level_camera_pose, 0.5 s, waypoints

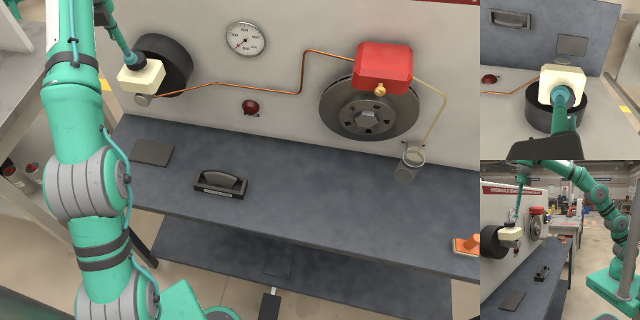R -304 566 672, -3 97 22, -100 -2 -5, 40. Camera 1799, -7 83 55, 100 8 0
R424641418497597522400498495040

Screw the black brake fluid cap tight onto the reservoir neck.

R426639399497597522400498495040
